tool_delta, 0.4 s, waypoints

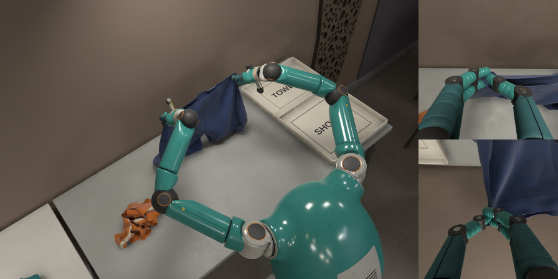R 37 1210 1338, -55 61 57, -72 0 -69, 0, tips 0 -2 145, 12 -2 144, -12 7 149. L -255 1215 1136, -45 61 66, 82 -1 57, 0, tips 0 3 142, 12 -5 145, -12 -7 145. Base. Camera 2367, -6 77 63, 100 7 0

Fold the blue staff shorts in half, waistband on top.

R557506494500512500500t500525483i500485491m500473486 L443500493500488499500t500481488i500516492m500516492 B500500500
